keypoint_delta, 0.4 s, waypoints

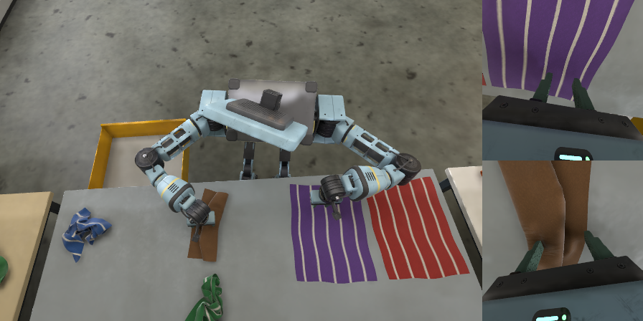R -228 1166 273, -10 100 0, -99 -10 -9, 80. L 276 1092 332, 0 100 1, -100 0 -1, 39. Base. Camera 2000, -4 89 45, 100 5 0

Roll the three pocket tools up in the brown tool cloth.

R486500499496500499505501500 L500500500
